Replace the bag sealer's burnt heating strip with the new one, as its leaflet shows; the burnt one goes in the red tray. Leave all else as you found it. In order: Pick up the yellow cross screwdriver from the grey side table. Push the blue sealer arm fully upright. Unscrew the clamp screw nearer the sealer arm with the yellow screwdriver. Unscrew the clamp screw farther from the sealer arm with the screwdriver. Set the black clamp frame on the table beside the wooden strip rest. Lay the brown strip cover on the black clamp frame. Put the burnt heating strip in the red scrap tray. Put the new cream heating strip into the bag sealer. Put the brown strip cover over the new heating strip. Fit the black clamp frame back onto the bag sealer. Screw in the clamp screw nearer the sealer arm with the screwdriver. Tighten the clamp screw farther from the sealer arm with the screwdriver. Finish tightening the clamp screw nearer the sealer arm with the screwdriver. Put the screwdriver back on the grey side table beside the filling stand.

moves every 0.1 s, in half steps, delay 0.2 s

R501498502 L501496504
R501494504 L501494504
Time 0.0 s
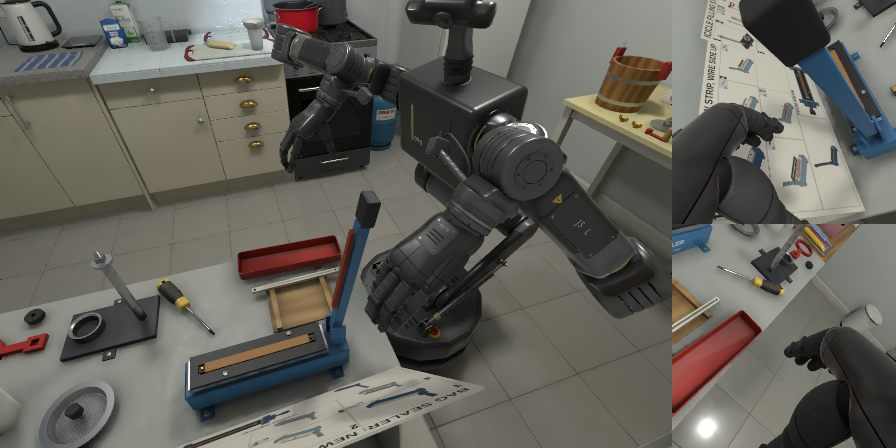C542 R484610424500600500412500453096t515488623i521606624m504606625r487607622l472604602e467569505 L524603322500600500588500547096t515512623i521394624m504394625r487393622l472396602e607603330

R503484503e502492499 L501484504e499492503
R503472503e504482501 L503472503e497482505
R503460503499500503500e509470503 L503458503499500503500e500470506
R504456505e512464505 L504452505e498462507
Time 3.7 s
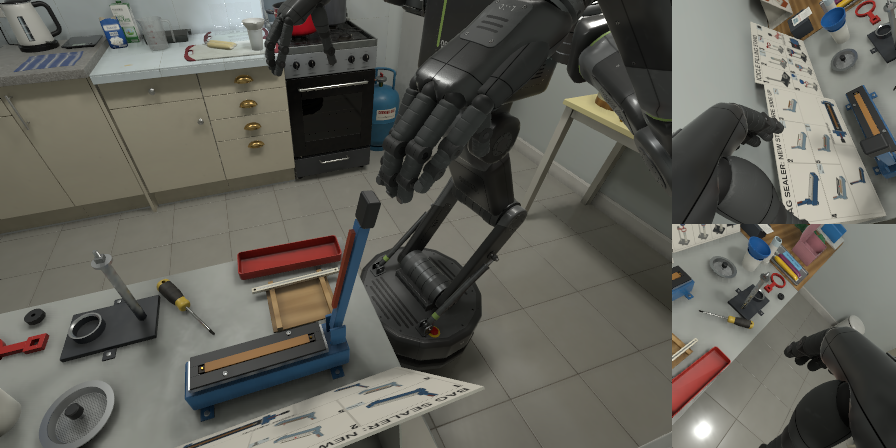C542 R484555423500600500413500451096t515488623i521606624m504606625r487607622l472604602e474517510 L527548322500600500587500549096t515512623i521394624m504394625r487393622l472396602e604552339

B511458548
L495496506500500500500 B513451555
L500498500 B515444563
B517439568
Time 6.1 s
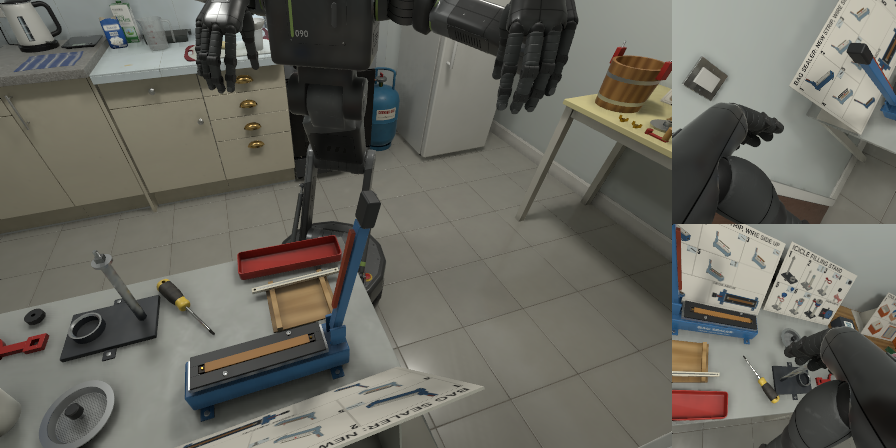C542 R456555408500600500479500402096t515488623i521606624m504606625r487607622l472604602e383517455 L560548373499600500521500598096t515512623i521394624m504394625r487393622l472396602e597552443

B528457567
B531454573
B533451578
B535449580
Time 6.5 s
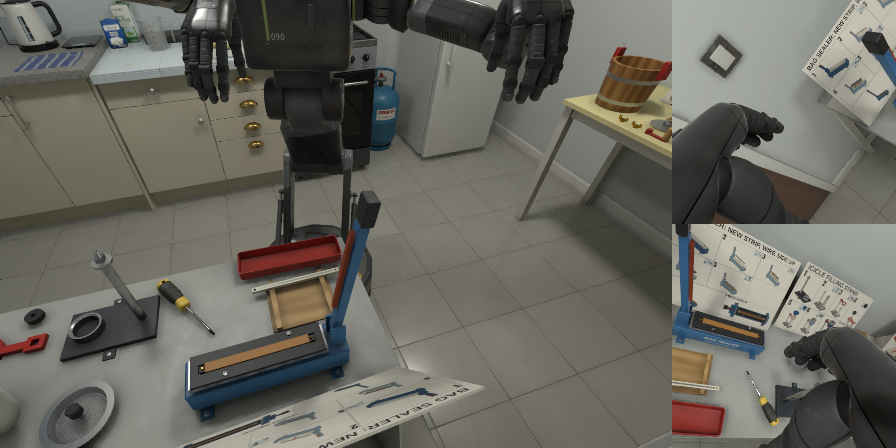C542 R455555395501600500499500400096t515488623i521606624m504606625r487607622l472604602e376517429 L563548382500600500501500600096t515512623i521394624m504394625r487393622l472396602e589552457

B535448582
B535448581
B534449580
B533451577
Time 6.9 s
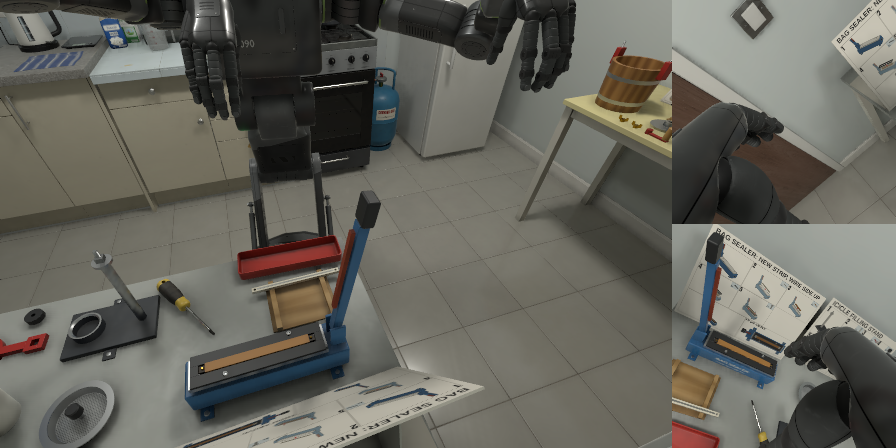C542 R460555380500600500523500403096t515488623i521606624m504606625r487607622l472604602e375517395 L568548393500600500477500597096t515512623i521394624m504394625r487393622l472396602e575552472

B530455571
B527459563
B524464556
B519470546
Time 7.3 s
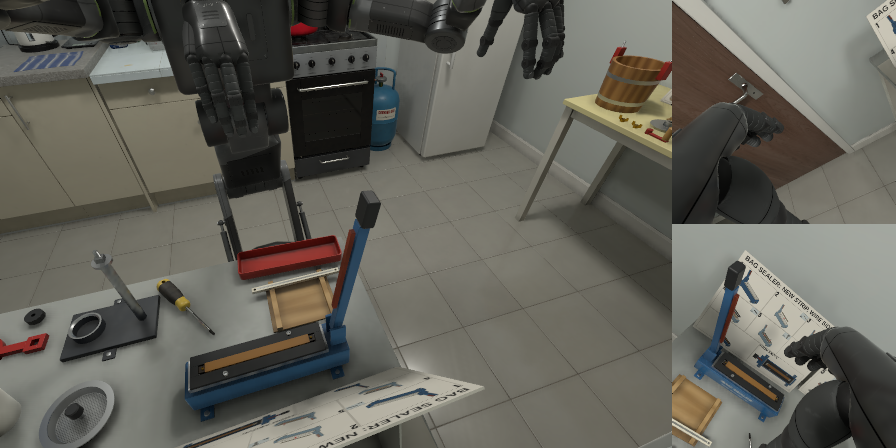C542 R467556368500600500543500409096t515488623i521606624m504606625r487607622l472604602e381517365 L570548403500600500458500591096t515512623i521394624m504394625r487393622l472396602e561552483

B514477536
B509484524
B505492513
hold
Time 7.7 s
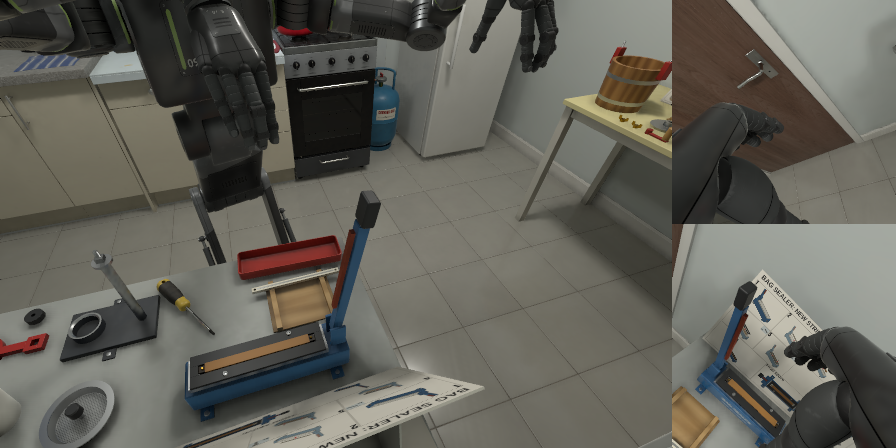C542 R471556362500600500552500415096t515488623i521606624m504606625r487607622l472604602e387517351 L570548408500600500448500585096t515512623i521394624m504394625r487393622l472396602e552552487

hold
hold
hold
hold
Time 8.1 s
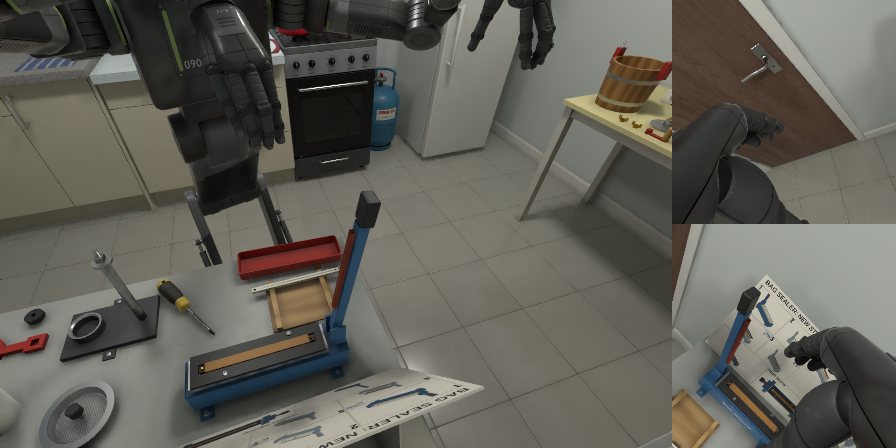C542 R472555363500600500553500415096t515488623i521606624m504606625r487607622l472604602e387517350 L571548410500600500447500585096t515512623i521394624m504394625r487393622l472396602e552552487

hold
hold
hold
hold
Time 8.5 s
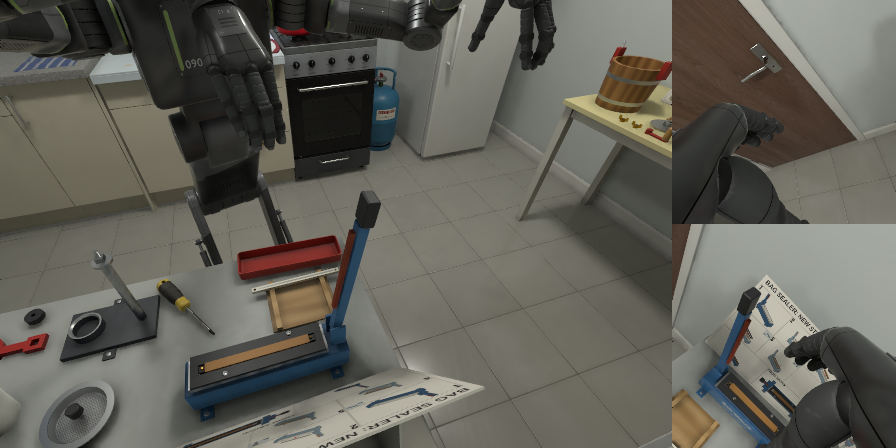C542 R472555362500600500553500415096t515488623i521606624m504606625r487607622l472604602e387517350 L570548409500600500447500585096t515512623i521394624m504394625r487393622l472396602e552552487

hold
R496498499i501500500r500489501l500498501
Ri502500500m501500500r500458494l502476507
Ri502500500m502500500r502437467l506446496
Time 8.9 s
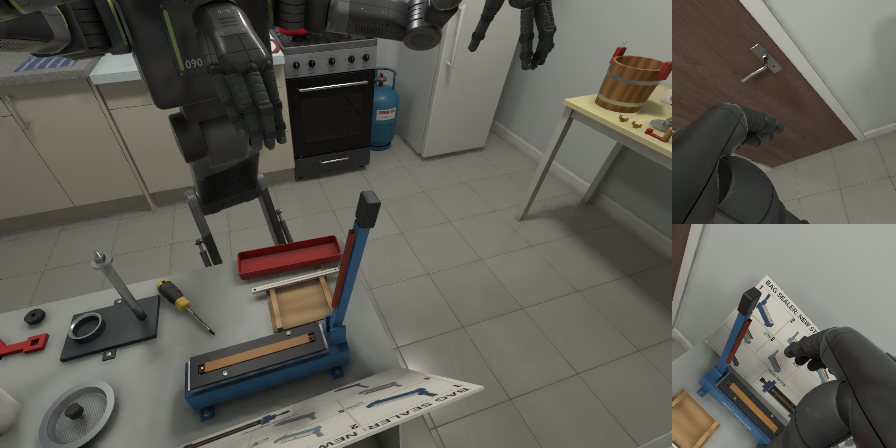C542 R472555362500600500553500415096t515488623i521606624m504606625r487604622l472604603e387517350 L571548410500600500447500585096t515512623i521394624m504394625r487393622l472396602e552552487

Rm502500500r503449447l507439468
Rr502477457l505461455
Rl501489465
Rr500500496l500501484
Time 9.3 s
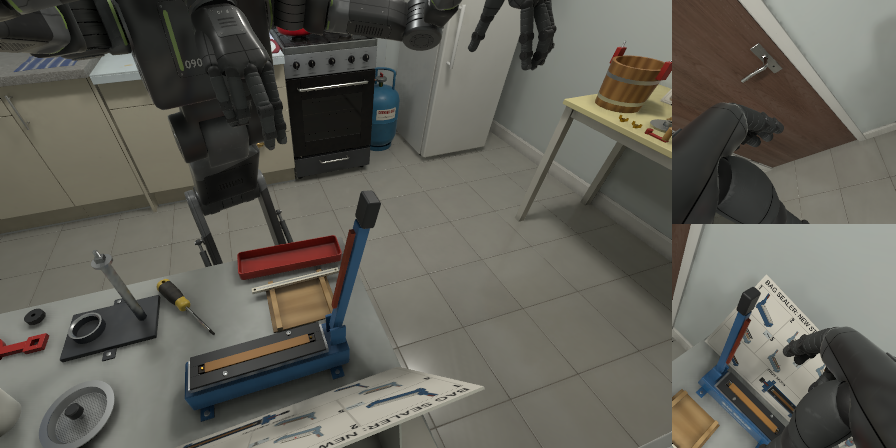C542 R472555362500600500553500415096t515488623i523606624m506606625r490540580l478541587e387517350 L571548409500600500447500585096t515512623i521394624m504394625r487393622l472396602e552552487

Rr500500498l500501494
Rr500500495l501500497
Rr500500498 Li501500500r500511501l500502501
Rr500500498 Li502500500m501500500r500542494l502524507
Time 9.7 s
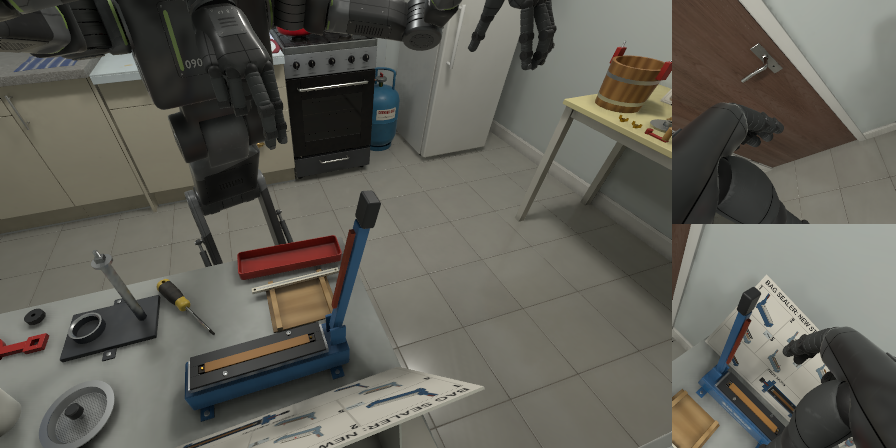C542 R472555362500600500553500415096t515488623i523606624m506606625r490540569l478539561e387517350 L571548409500600500447500585096t515512623i521394624m504394625r487393622l472396602e552552487

Rr500500499 Li502500500m502500500r502563467l506554496
Lr503551448l507561468
Ll504537454
Ll502511463
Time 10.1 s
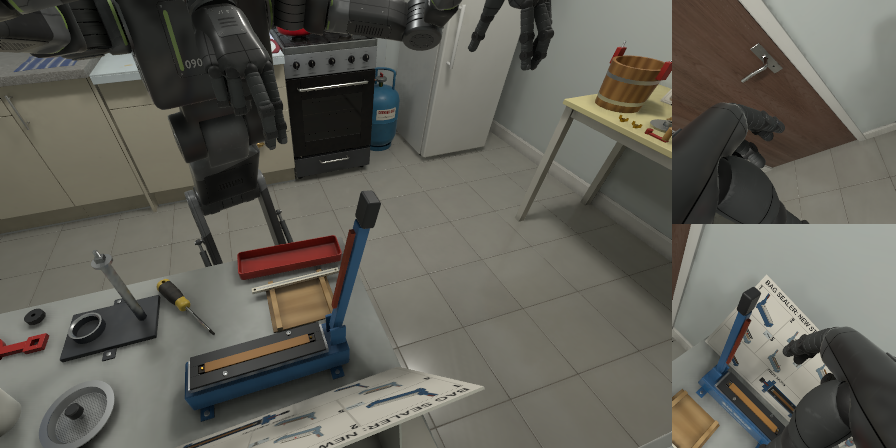C542 R472555362500600500553500415096t515488623i523606624m506606625r490540567l479539560e387517350 L571548409500600500447500585096t515512623i523394624m506394625r489457591l477450598e552552487

Ll500500484
Lr500499495l501500495
Ll500500498
R497502505504500499500
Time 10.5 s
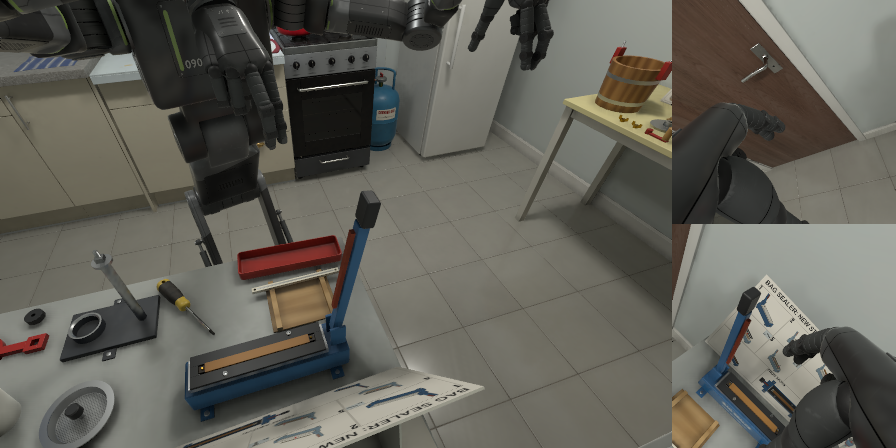C542 R472555362500600500553500415096t515488623i523606624m506606625r490540567l479539560e387517350 L571548409500600500447500585096t515512623i523394624m506394625r490460569l479461561e552552487

R499508511508498499500
R499514517513498500500
R498518521518498503500e502504499
R499522530526498502500e499506498
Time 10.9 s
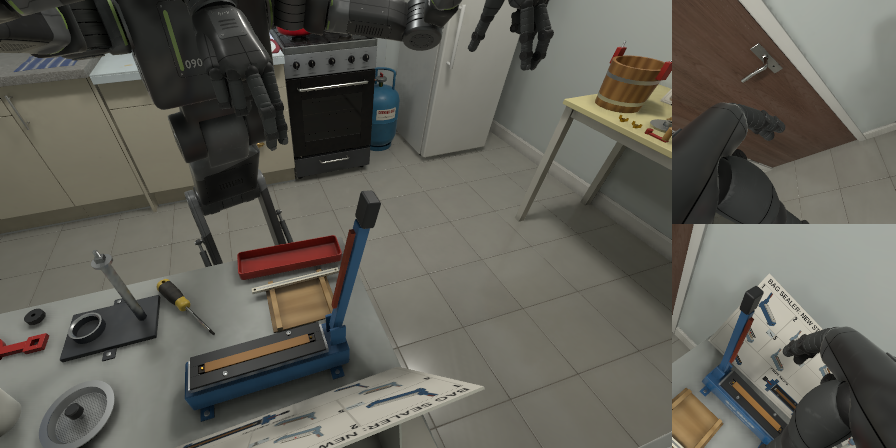C542 R472557364500600504553503416096t515488623i523606624m506606625r490540567l479539560e387519349 L571548409500600500447500585096t515512623i523394624m506394625r490459566l479461560e552552487

R501526537532496501500e499508498
R502528546537498499500e499516496
R502528552542498499500e501520496
R502526560548500500500e501522496
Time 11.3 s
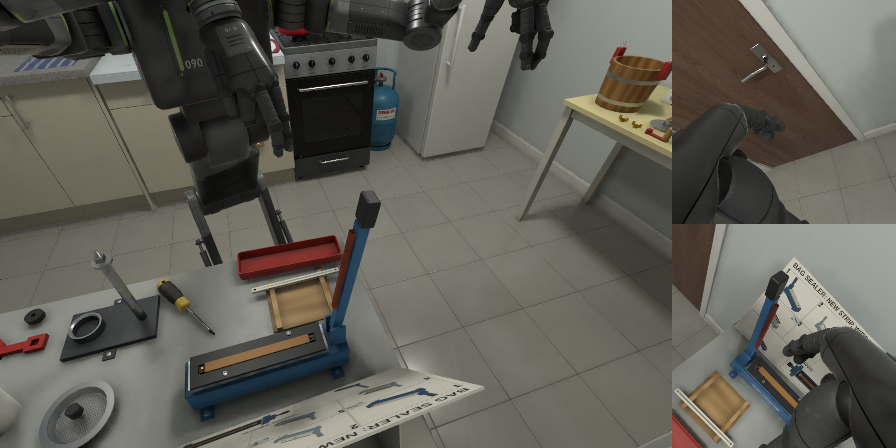C542 R473562371499598522555519419096t515488623i523606624m506606625r490540567l479539560e387520349 L571548409500600500447500585096t515512623i523394624m506394625r490459566l479461560e552552487

R503520568552500500500e501522496
R504516572559504500500e501524496
R507506575565506499500e498530494
R510494572569510499500e498532494
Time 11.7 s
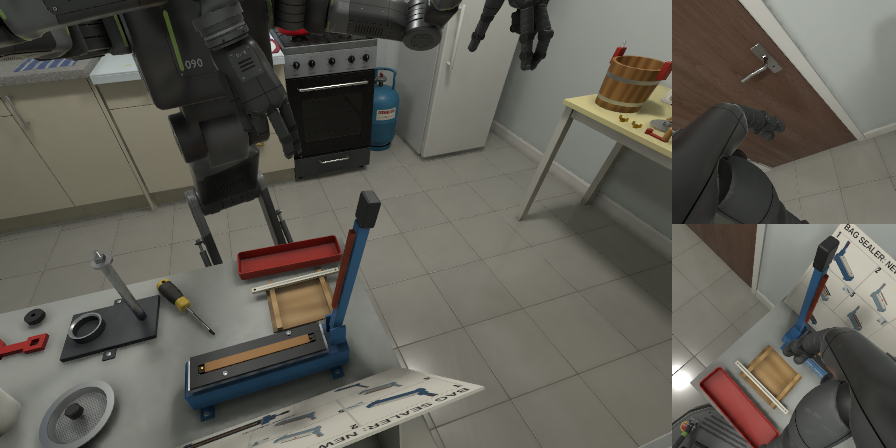C542 R474567384498585553555545430096t515488623i523606624m506606625r490540567l479539560e387525348 L571548409500600500447500585096t515512623i523394624m506394625r490459566l479461560e552552487

R514482571573514498500e496534495
R518470564577518499500e494534495
R525460553580524500500e494538495
R534446540584528501500e492536496
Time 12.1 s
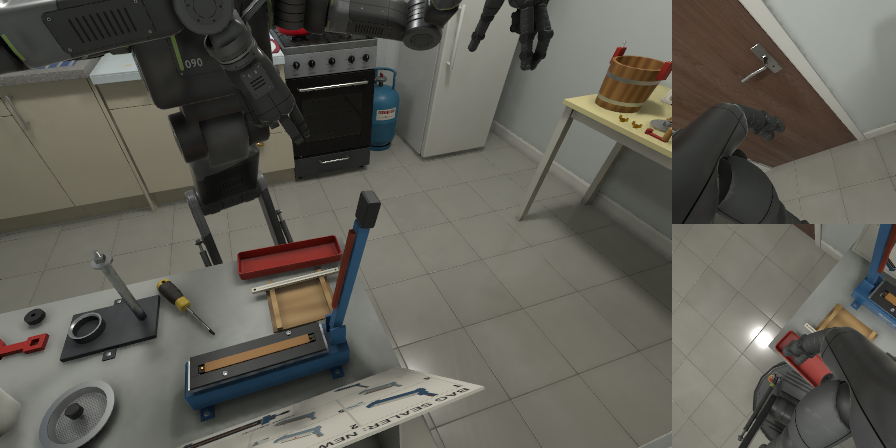C542 R477563402505545589549577459096t515488623i523606624m506606625r490540567l479539560e386531347 L571548409500600500447500585096t515512623i523394624m506394625r490459566l479461560e552552487

R541436523587534504500e495534497 Le501498502
R549434501590540507500e493538498
R557432476592548511500e496540499
R566432450595556516500e494534500
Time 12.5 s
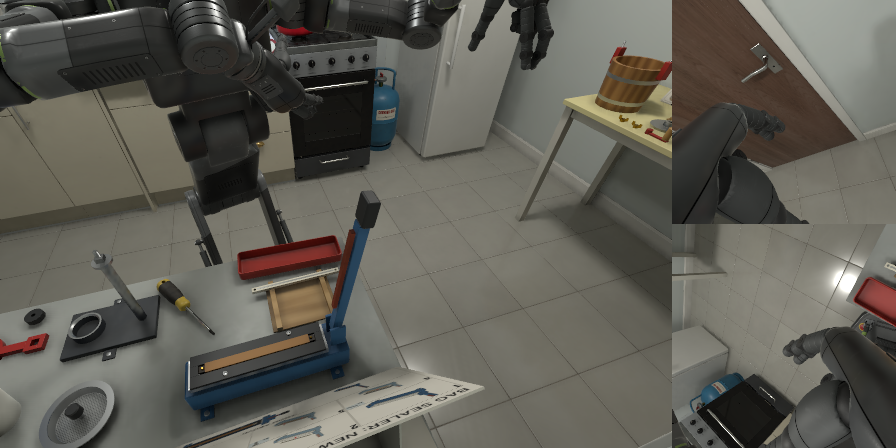C542 R485551408523496597543590494096t515488623i523606624m506606625r490540567l479539560e385538346 L571548409500600500447500585096t515512623i523394624m506394625r490459566l479461560e552552488

R570444421598562524500e494528500 L496498499
R570462396604566530500e492528501
R565486375606570538500e496526501
R555510363606570542500e496518501
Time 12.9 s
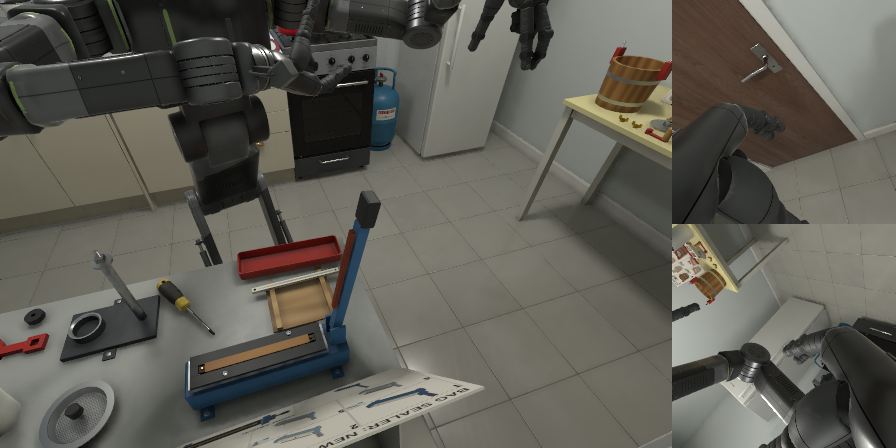C542 R503536392565444552537582544096t515488623i523606624m506606625r490540567l479539560e384544346 L571548409500600500447500585096t515512623i523394624m506394625r490459566l479461560e552552487

R540536360604568545500e496518501
R522554365600568544500
R506564374593566542500e498508501
R489568386584564541500e500502500
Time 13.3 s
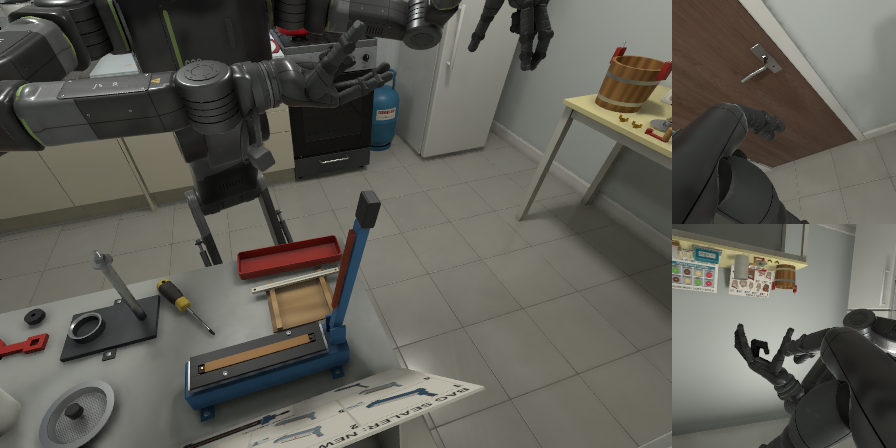C542 R513541365587454484542555572096t515488623i523606624m506606625r490540567l479539560e383547346 L571548409500600500447500585096t515512623i523394624m506394625r490459566l479461560e552552487

R474572399578562540500
R463568411573562538500e506498500
R454560427566558536500e504502501
R445552440560552536500e511500501
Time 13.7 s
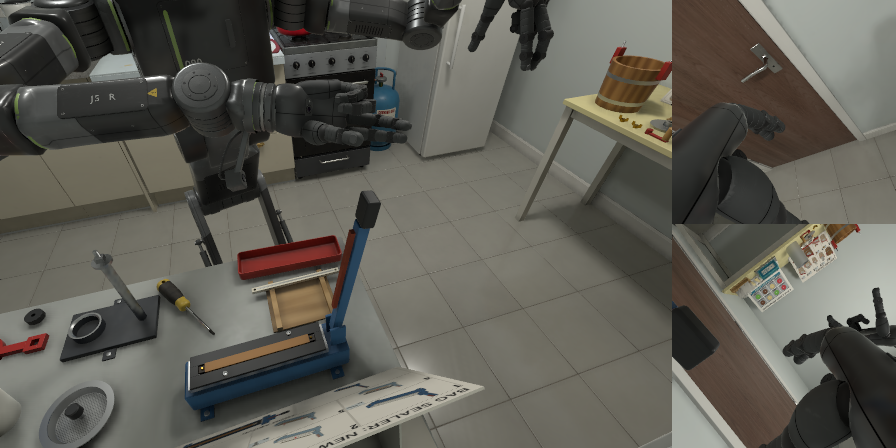C542 R511557340575503434563527572096t515488623i523606624m506606625r490540567l479539560e383547346 L571548409500600500447500585096t515512623i523394624m506394625r490459566l479461560e552552487

R439544452556548537500e506496500
R435538466555544535500e506496500
R428540472554540538500i503496502e504500501
R426544477552534540500i508493503e504500501
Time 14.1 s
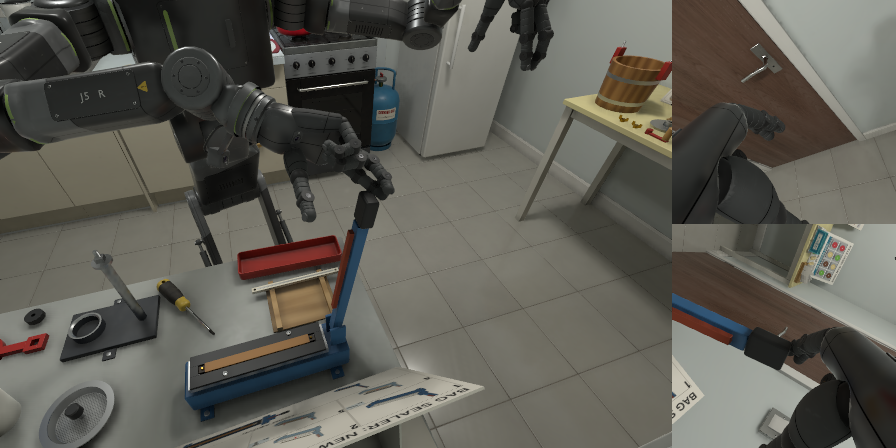C542 R500568330543548424581517556096t515488623i518611622m506606625r490540567l479539560e384546346 L571548410500600500447500585096t515512623i523394624m506394625r490459566l479461560e552552487

R426550484551528541500i510490505e504502501
R426552492549524541500i513488505e504504501
R430554503547518542500i514488505m502500500e509510501
R445506511541514529500i505496502m501500500e511500501
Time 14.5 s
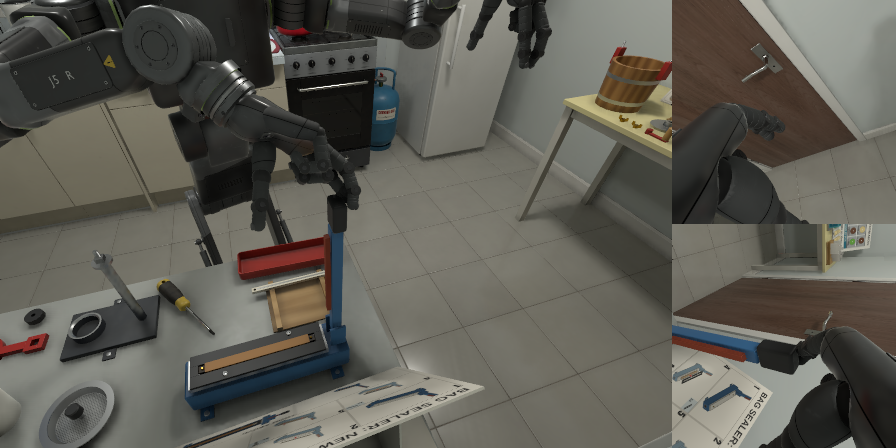C542 R483575328511584446588517544096t515488623i522606624m505606625r490540567l479539560e383547346 L570548410500600500447500585096t515512623i523394624m506394625r490459566l479461560e552552487

R446492523539510523500e506498500
R450486526537508518500i499501500e502496499
R455486523534504514500i497503499e500500500
R461486516529502512500i497505498e504504501
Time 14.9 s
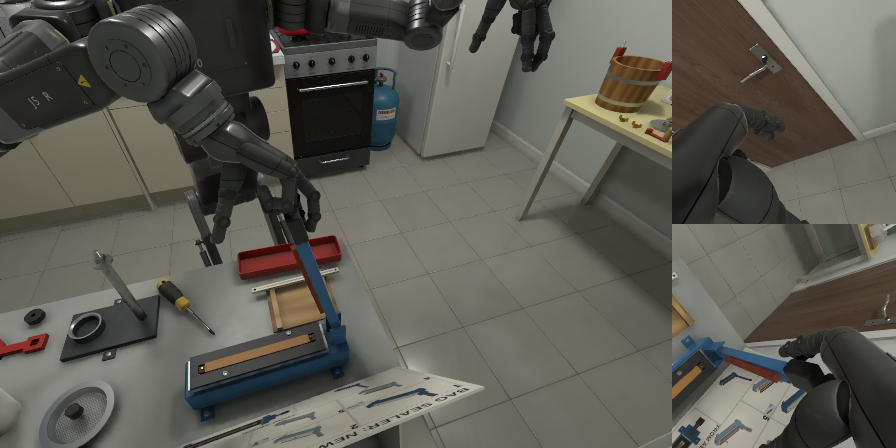C542 R474576332494595469588519542096t515488623i527601626m506608625r490540567l479539560e383547346 L571548409500600500447500585096t515512623i523394624m506394625r490459566l479461560e552552487

R471488513524500509500e506502500
R478488511519502509500
R484492509513500507500
R487494506507500502500
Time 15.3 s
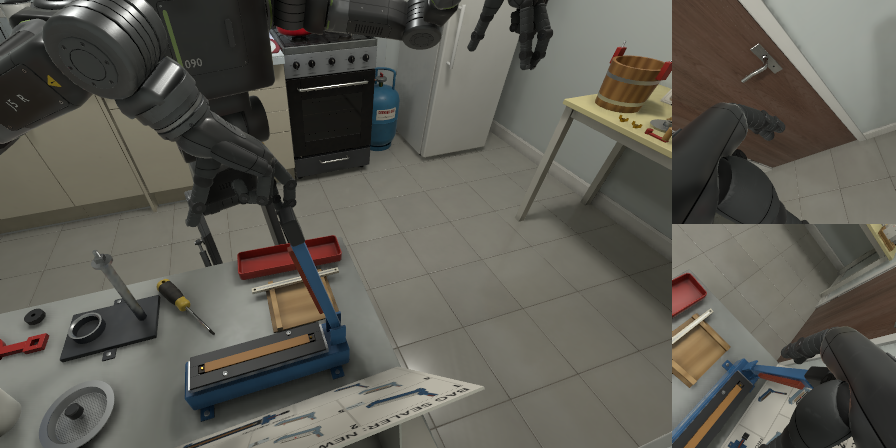C542 R466574336486598489588518545096t515488623i524602626m506607625r490540567l479539560e383548347 L571548409500600500447500585096t515512623i523394624m506394625r490459566l479461560e552552487

R493496504
hold
hold
hold
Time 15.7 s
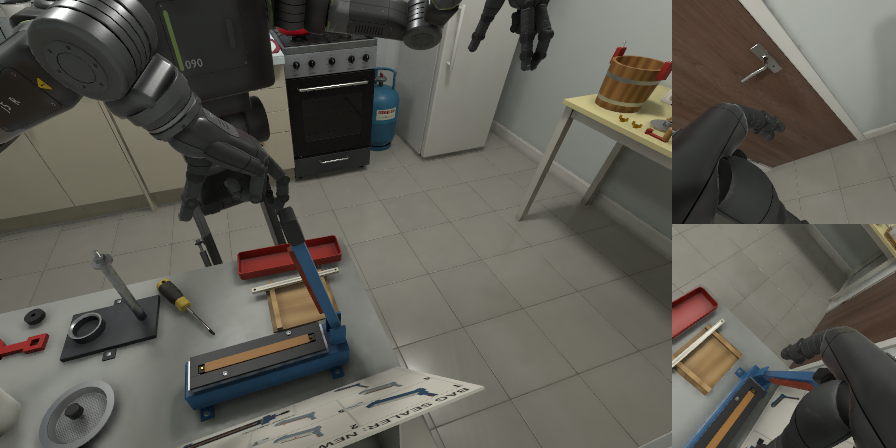C542 R465574337485598492587517545096t515488623i524602626m506607625r490540567l479539560e383548346 L570548409500600500447500585096t515512623i523394624m506394625r490459566l479461560e552552487

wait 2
R494496502
hold
R494496500
hold
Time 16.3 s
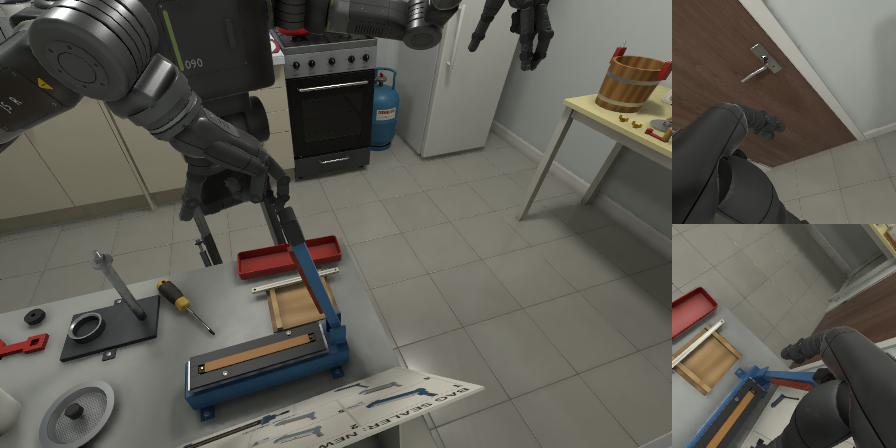C542 R465573337485598492587517545096t515488623i524602626m506607625r490540567l479539560e383548346 L571548409500600500447500585096t515512623i523394624m506394625r490459566l479461560e552552487

hold
Ri500502499m500499500 L494498500i501502501
Rt500506501i500497500m500494500 L483504499500502500500t500494501i501509501m500506500
Rt500511501i500491499m500488500 L467514494500506500500t500489501i500514501m500512500
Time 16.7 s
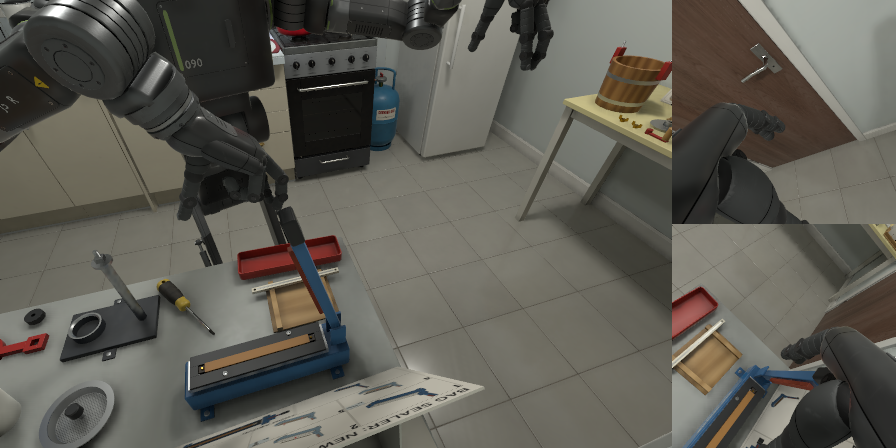C542 R464573337485598492587517545096t515488623i523600626m506606625r490540567l479539560e383548346 L570548409500600500447500585096t515512623i524395625m506394625r490459566l479461560e552552487

Rt500511501i500493499m500488500 L438528488499512498500t500489501i500512500m500512500
Rt500512500m500488500 L413540483499516498500t500488500i500510500m500512500
Rt500513500i500494499m500488500 L393552479499518498500t500487500i500511500m500512500
Rt500512500i500489500m500488500 L388556477499520498500t500488500i500512500m500512500
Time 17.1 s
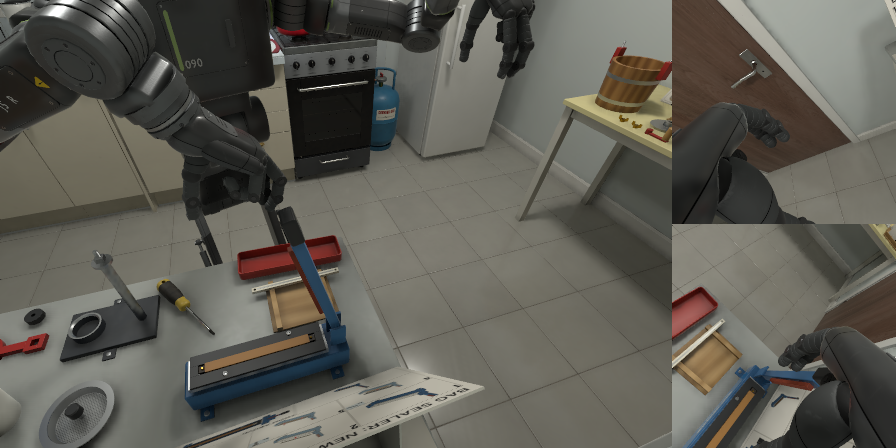C542 R464573337485598492587517545073t515503624i523591626m506591625r490540567l479539560e383548346 L557555406501600500455500589072t515497624i524412626m506409625r490459566l479461560e551555488

Rt500505500i500497500m500498500l500500499 L383558476500522500500t500487500i500511500m500512500
Rt500514499i500493500m500494499r500501498l500501498 L384556478500522500500t500496500i500501500m500502500
Rt500503500i500497500m500497500r500501499l500501500 L384558478500522500500t501487499i499505499m500506499r500500498l500500498
Rt500508499i500494499m500494499r500500499l500500499 L386558477499520498500t500499500i500502500m500504500r500501500l501500500
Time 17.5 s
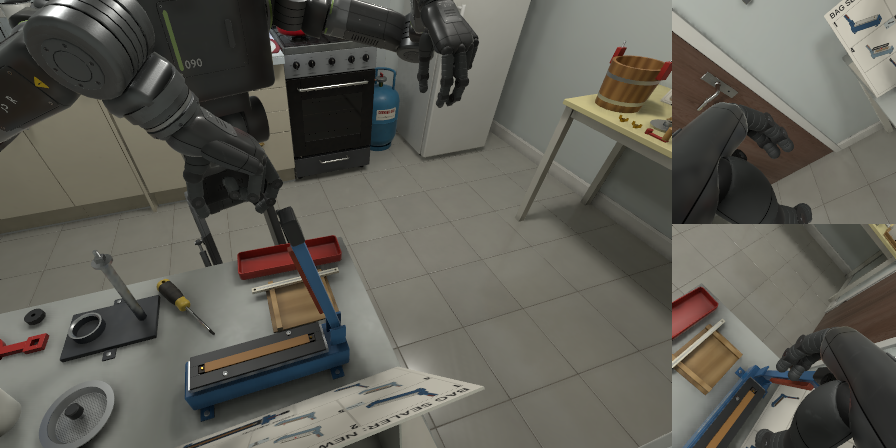C542 R464573337485598492587517545056t515513624i523584626m506584625r490540566l479539559e383548346 L538565402502600500466501594049t515485624i524423626m506421625r490459566l479461560e549562486

Rt500496501i500499500m500500501r500500501l500500501 L386558477501520497500i500502500m500501500
Rt500496500 L384556478499522498500t500490498i500507499m500506499r500500499l500500499
L386556477500522500500t500499500i501500500m500501500r500499500l500500501
Rt500498500 L386558477500522500500t500501500i500499500
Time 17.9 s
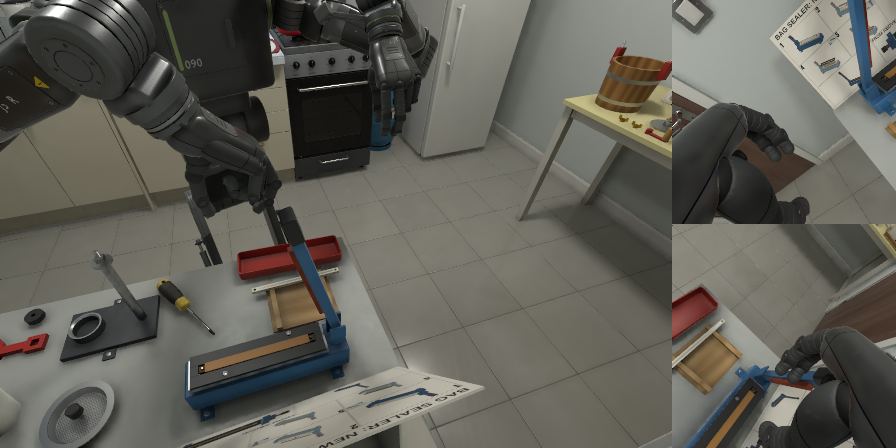C542 R464573337485598492587517545050t515515625i523580625m506580625r490540566l478539559e383548346 L515577397503600499481501598041t515481624i523426625m506424625r490460566l479461559e546570477

L386558477499520498500r500500501l500500501
L386558477499520498500
L386556477499522498500
L388558477500522500500
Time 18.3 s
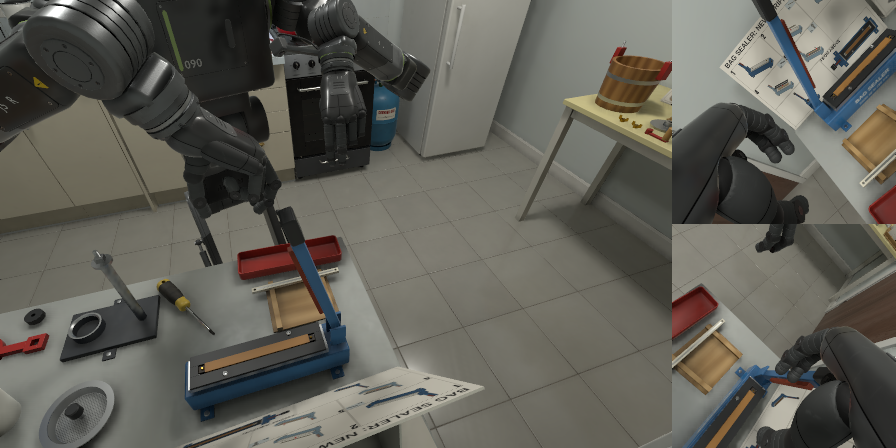C542 R464573337485598492587517545052t515513624i523580625m506581626r490540566l478540560e383548346 L493589392504600499495501600042t515482624i523425625m506425625r490460566l479461560e539579465

R499498503 L389560474500522500500
L390562472499522498500
L392564469497526499500
L396566468499530498500
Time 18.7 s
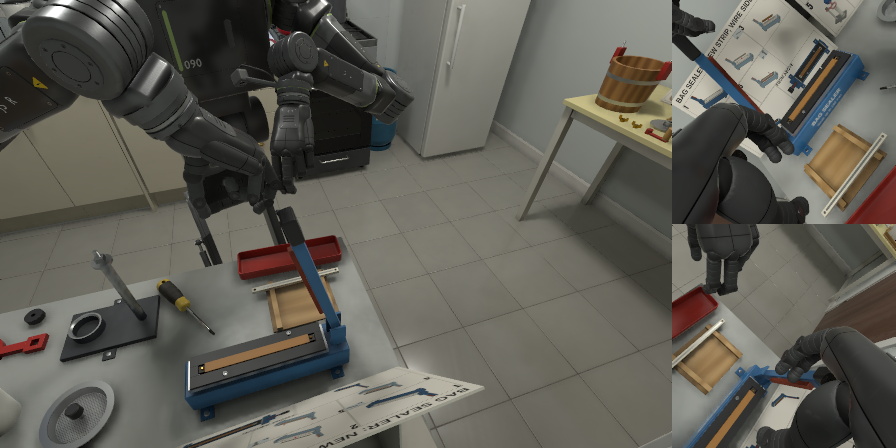C542 R464573337485598492587517545052t515513624i523580625m506581626r490540566l478540560e383548346 L468603385505600499512501599042t515482624i523425625m506425625r490460566l479461560e528588453

L399568465499532498500
L400568462499534496500
L401570460497534499500
L401570460497536499500
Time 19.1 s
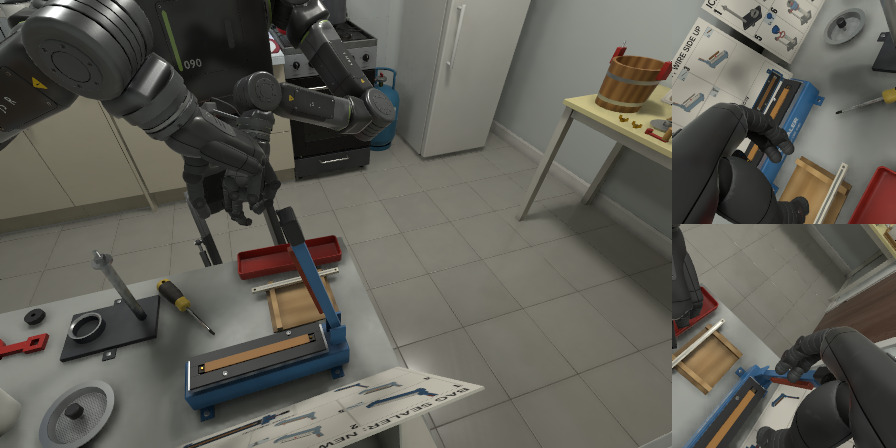C542 R464573337485598492587517545052t515513624i523580625m506581626r490540566l478540560e383548346 L450616378507600498532500595042t515482624i523425625m506425625r490460566l479461560e516594445

L403572459497536499500
L406570461497536499500e441502460
L416566466497532499500
L428558470497524499500
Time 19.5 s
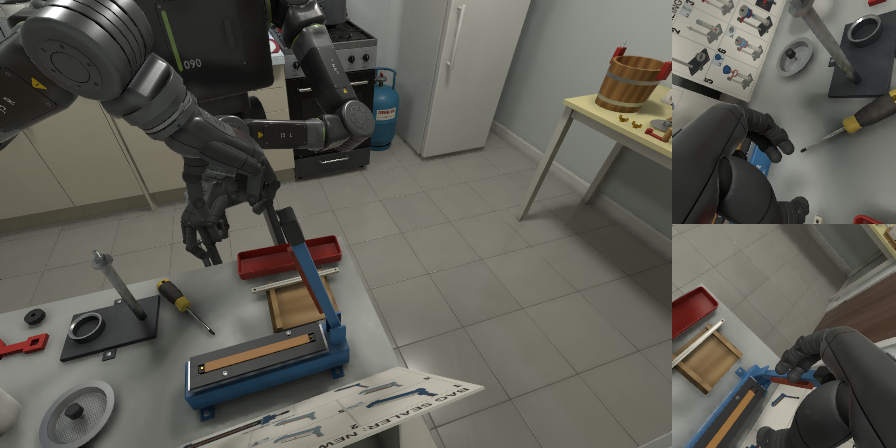C542 R464573337485599492587517545052t515513624i523580625m506581626r490540566l478540560e383548346 L430630369508600496554500584042t515482624i523425625m506425625r490460566l479461560e503596437

L436552476e451490469
L443546480e455488470
L452542482
L458542486501500502500
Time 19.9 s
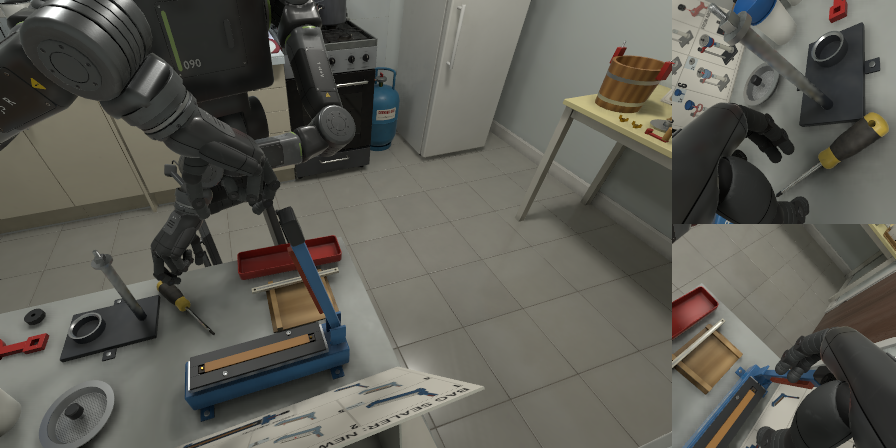C542 R464573337485599492587517545052t515513624i523580625m506581626r490540566l478540560e383547346 L416641364508599494563499578042t515482624i523425625m506425625r490460566l479461560e492594430

L468530491
L480518496
L491506499
L498502501
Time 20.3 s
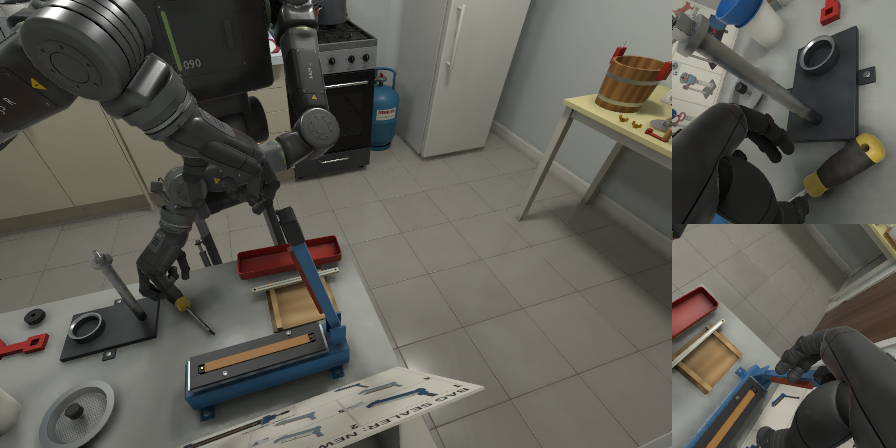C542 R464573337485599492587517545052t515513624i523580625m506581626r490540566l478540560e383548346 L409649361508600495563499578042t515482624i523425625m506425625r490460566l479461560e485596429

L501498502
hold
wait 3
R504498505 L501496504
hold
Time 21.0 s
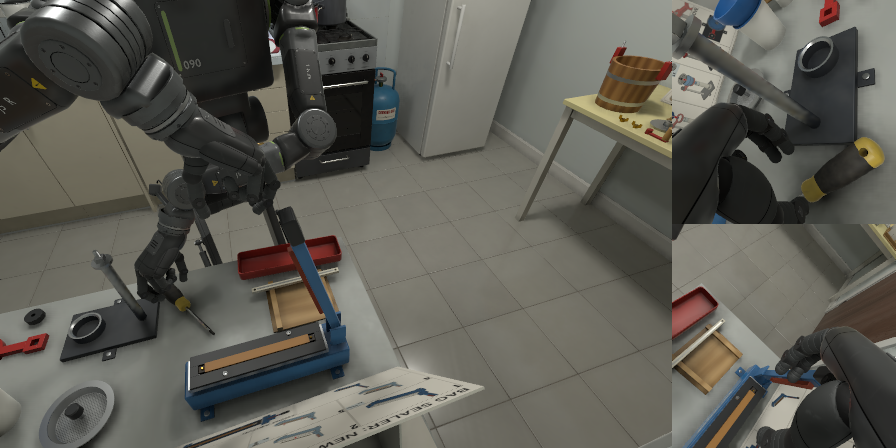C542 R464573337485599492587517545052t515513624i523580625m506581626r490540566l478540560e383548346 L409649361507600494563500578042t515482624i523425625m506425625r490460566l479461560e484596429

L501496504
hold
hold
L503512501t500497500m500501500
L504528501t500491499i500503500m500504499r500500498l500500499
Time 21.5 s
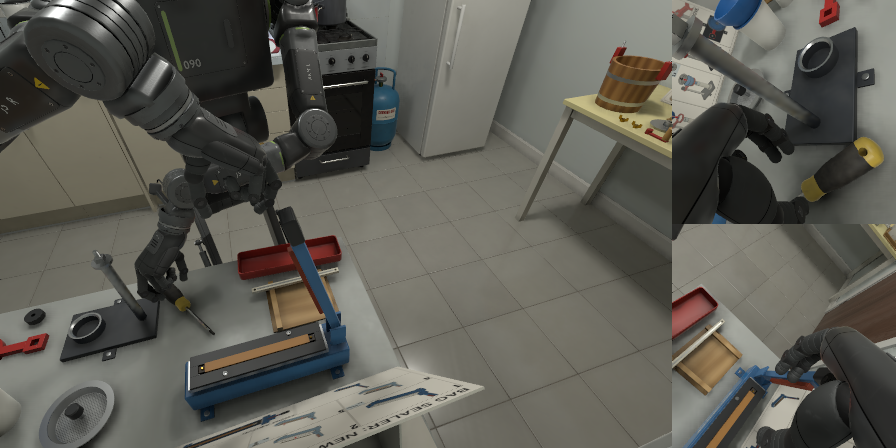C542 R464573337485599492587517545052t515513624i523580625m506581626r490540566l478540560e383548347 L409649361507600494563500578042t515482624i523425625m506425625r490460566l479461560e484596429

L504542501t500497500i500501500m500501500r499500500
L503548501t500492499i500505499m500504499r500500498l500500498
L501544502t500504501i501500500m501499501r500500501l500500501
L501536502
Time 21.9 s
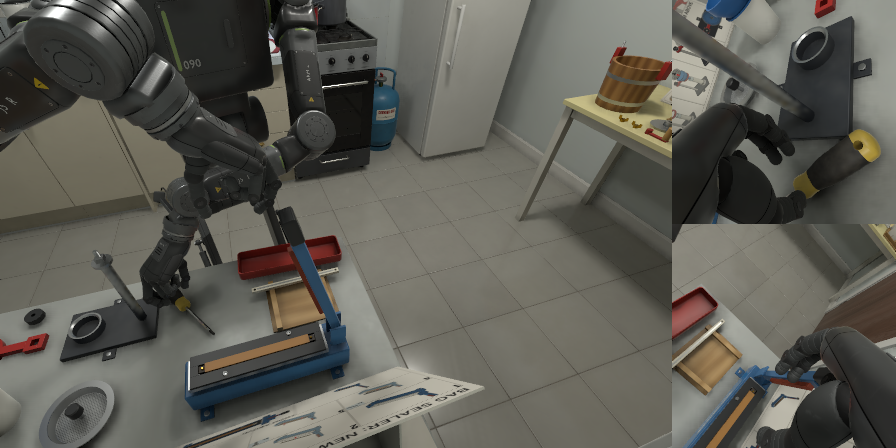C542 R464573337485599492587517545052t515513624i523580625m506581626r490540566l478540560e383548347 L409658361507600495563499578032t515475624i523428625m506428625r490460565l478461558e483598430

L501526502t500505501i500498501
L501518502
L501508502
hold
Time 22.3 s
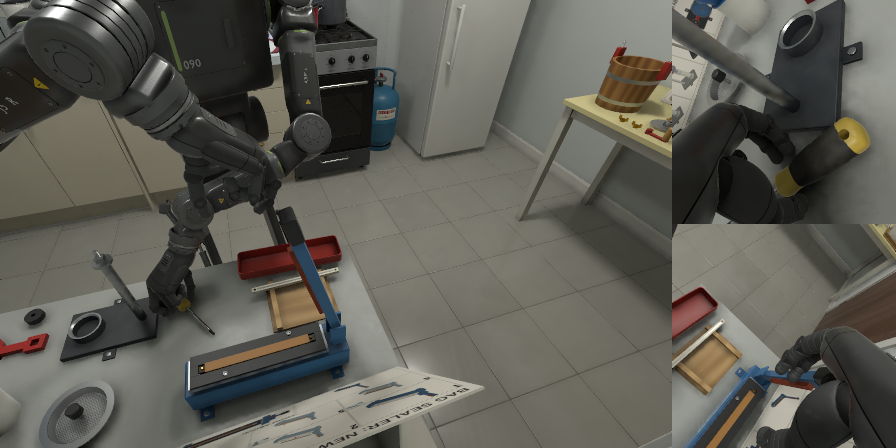C542 R464573337485599492587517545052t515513624i523580625m506581626r490540566l478540560e383548347 L409663361507600494563500578038t515479625i524426626m507426626r490460566l478461560e481600432

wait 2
Lt500494500i500506500m500506500
L501498502497500499500
L501498502500500500500t500494500i500506500m500506500
Lt500495500i500506500m500506500
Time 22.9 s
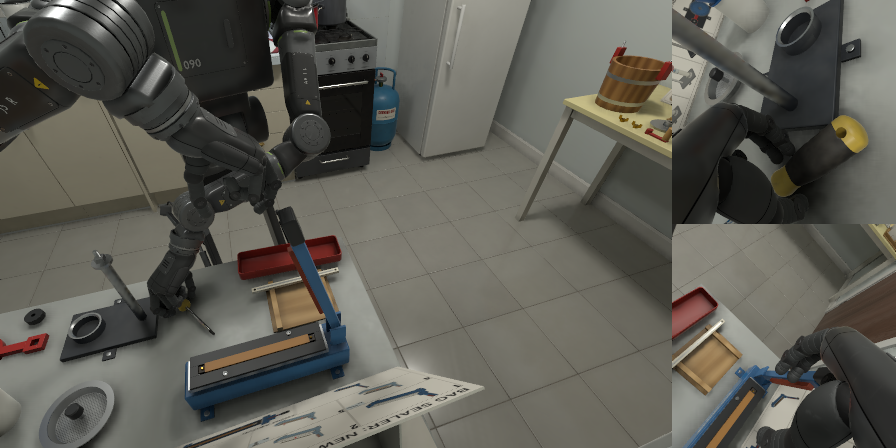C542 R464573337485599492587517545052t515513624i523580625m506581626r490540566l478540560e383548347 L409663361508600494563500578030t515475625i524431626m507431626r490460566l478461560e480600432

Lt500495500i500506500m500506500
L501498502497500499500t500500499i500502500m500506500
Lt500495499i500503499m499502499l501500499
L501496504500500500500t501487496i499505498m499504497r500500497l501500498
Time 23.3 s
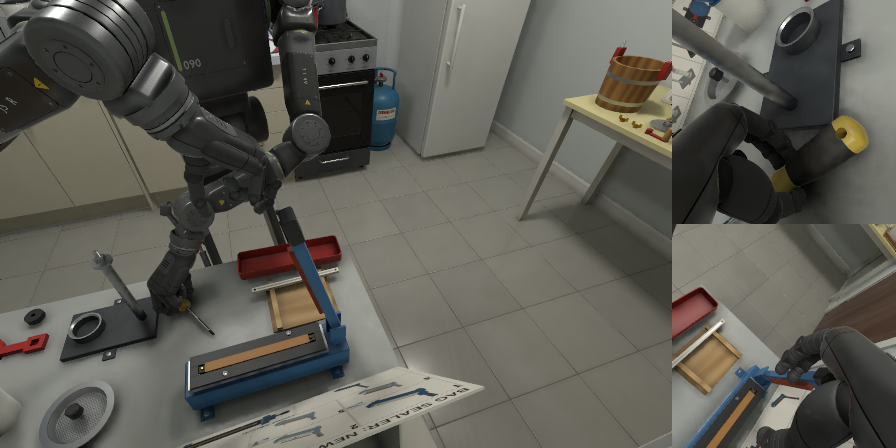C542 R464573337485599492587517545052t515513624i523580625m506581626r490540566l478540560e383548347 L409663361508600494563500578023t515473625i524435626m507436626r490460566l478461560e480600432

L501490504t502481494i499508497m499506496l501500497
L501480502t502481494i499509497m500508496r500500497
L501464502t502483495r500500497l501500497
L501448502r500500497e515484487
